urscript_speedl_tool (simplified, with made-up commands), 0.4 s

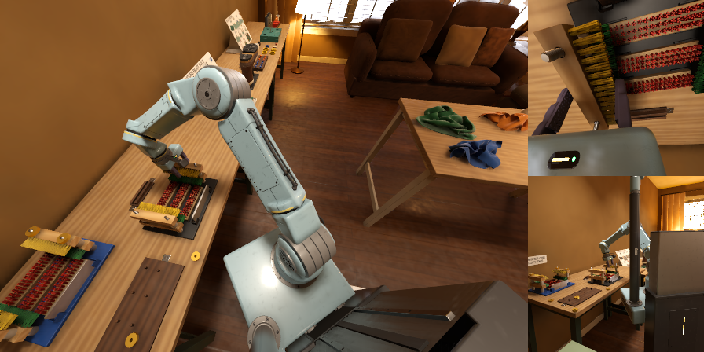R -333 550 410, 20 98 -3, -18 1 -98, 64. Camera 1466, 0 81 59, 100 0 0

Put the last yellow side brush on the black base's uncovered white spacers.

speedl(in_tool([0.003, 0.008, -0.021, 0.00, 0.00, 0.00]), a=5)
rq_move(25)
